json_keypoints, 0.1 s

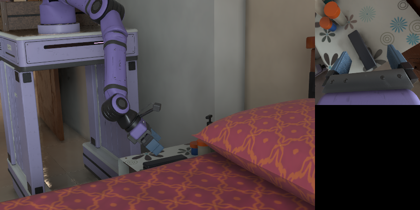R 1003 8 105, 28 64 -72, 91 -41 -1, 94. Camera 2256 -657 584, -86 46 -23, 48 88 -3
{"arm": {"points": [969.9, -68.4, 190.8, 950.9, 31.3, 105.1, 1055.1, -14.9, 104.0]}}

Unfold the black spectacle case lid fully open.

{"arm": {"points": [964.9, -67.8, 167.3, 940.2, 28.6, 80.8, 1043.0, -7.7, 79.8]}}
